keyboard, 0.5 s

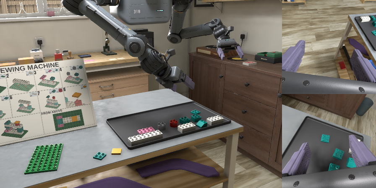R 165 320 1029, 63 61 47, 73 -29 -61, 79. L 489 269 1393, 10 51 -85, -100 5 -8, 94. Base. Camera 471, -1 32 95, 100 3 0

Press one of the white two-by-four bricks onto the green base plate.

R> d2 f39 s57 i5 e14 j8 x38
